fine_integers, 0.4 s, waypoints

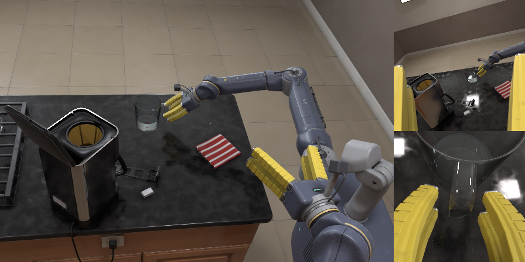R 527 -729 1006, 71 -3 -71, -4 -100 1, 50. L 320 52 1651, 29 -95 -7, -94 -27 -18, 110. Camera 589 623 2285, -11 -69 -71, -99 2 12
52739,-72904,100625,28817,-540,11951,5037,31955,5167,165119,14090,-12579,15051,11012

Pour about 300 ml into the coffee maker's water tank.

53193,-72937,100656,27071,-570,15495,4962,31981,5146,165114,14098,-12576,15051,11020
